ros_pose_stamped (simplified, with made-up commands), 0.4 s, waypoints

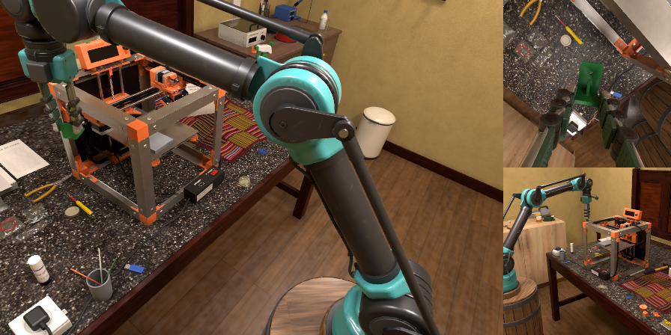R 604 625 358, 0 0 -100, -18 -98 0, 29. Camera -50 359 778, 75 -19 -63, -15 -98 12
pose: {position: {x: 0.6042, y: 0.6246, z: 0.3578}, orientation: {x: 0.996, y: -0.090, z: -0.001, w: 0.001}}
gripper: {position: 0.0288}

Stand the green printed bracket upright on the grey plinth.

pose: {position: {x: 0.6511, y: 0.5766, z: 0.4182}, orientation: {x: 1.000, y: 0.001, z: -0.002, w: 0.000}}
gripper: {position: 0.0189}
